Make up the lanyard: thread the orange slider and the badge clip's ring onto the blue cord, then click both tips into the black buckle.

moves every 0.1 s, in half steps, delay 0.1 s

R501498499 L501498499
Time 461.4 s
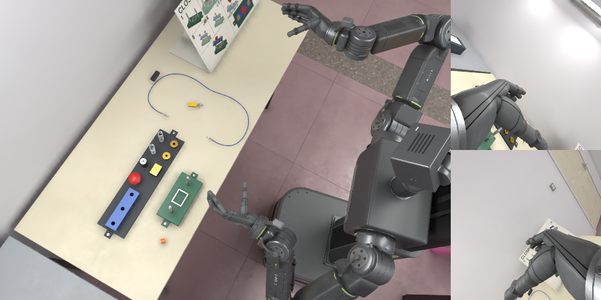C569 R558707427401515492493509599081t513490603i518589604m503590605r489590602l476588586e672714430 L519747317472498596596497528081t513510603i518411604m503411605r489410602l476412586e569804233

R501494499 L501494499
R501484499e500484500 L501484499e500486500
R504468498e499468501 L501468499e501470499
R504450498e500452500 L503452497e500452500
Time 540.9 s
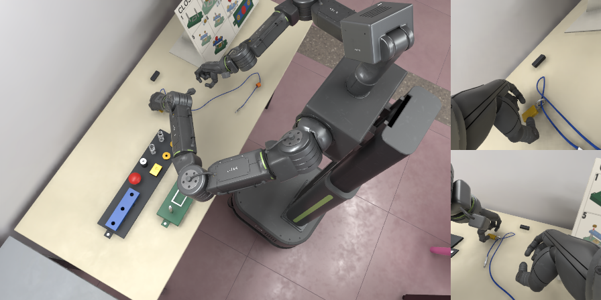C569 R508802428476591465421502561006t514526591i515553592m505537562r492533556l482533550e589749483 L464816413501600502582500443019t514482591i514439592m506463558r492466551l482467547e499762326

R643524466541502466500e436410478 L465466579477494514500m500500503r500500502l500501502
R631530467539502465500e395360444 L456484600467494522500m500500502
R615536476538504469500e377346407 L455492605463492526500l500500501
R584536489534504477500e395380398 L465500600463492526500r500500502l501500501
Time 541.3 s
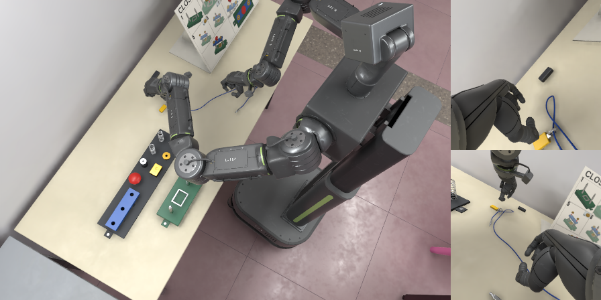C569 R532807422491599486421502562006t514526591i515553592m505537562r492533556l482533550e575731476 L457811426494599488584499445019t514482591i514439592m505463562r492466553l482468548e497761348

R553530494526502486500e425428409 L478506588465492525500
R527518497515500492500e460466446 L493510568473494521500l500500501
R513510498507500495500 L501510547480496517500
hold
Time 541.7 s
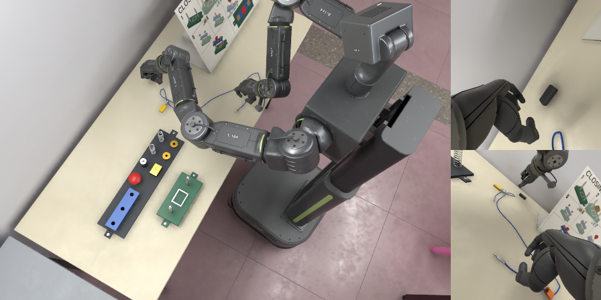C569 R540811421499600499422499563006t514526591i515553592m505537562r492533556l482533550e566722465 L452812438484594471586499449019t514482591i514439592m505463562r492466555l482468549e502758367

L503502508
hold
hold
hold
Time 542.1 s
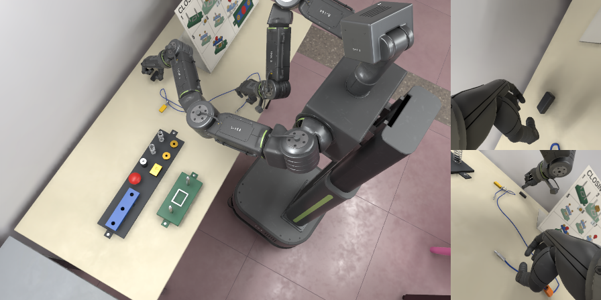C569 R541812421500600500422500563006t514526591i515553592m505537562r492533556l482533550e565722464 L452812441480592466586500450019t514482591i514439592m505463562r492466555l482468550e504758373

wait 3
R501500499
hold
hold
R497508495500502500500 L505504507
R492516488500504500500e489514485 L508512512
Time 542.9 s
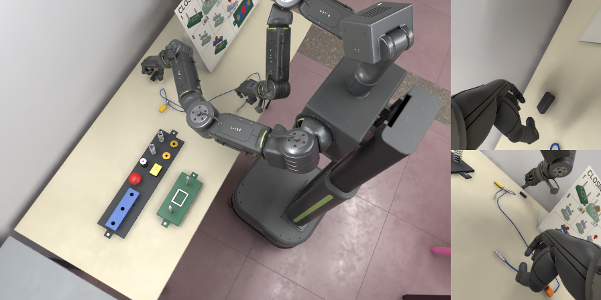C569 R541812421500600500422500563006t514526591i515553592m505537562r492533556l482533550e565722464 L452813441480592466586500450019t514482591i514439592m505463562r492466555l482468550e505758373

R486530482500508500500e481522473 L513524522
R485538481500510500500e480530469 L513530528
R488542484 L514532529
R494536489 L514528523e535502545
